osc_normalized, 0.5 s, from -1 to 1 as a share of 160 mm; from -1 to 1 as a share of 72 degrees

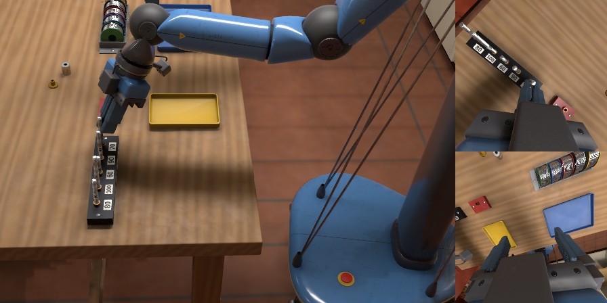R 631 4 191, 0 0 -100, 0 -100 0, 94. L 682 297 71, 36 28 -89, 62 -78 0, 7. Camera 420 1193 925, 2 -71 -71, -99 -8 6

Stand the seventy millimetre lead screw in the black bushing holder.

[0.000, 0.000, 0.000, 0.000, 0.000, 0.000, -1.00, -0.002, -0.001, -0.029, 0.000, 0.000, 0.000, 0.99]
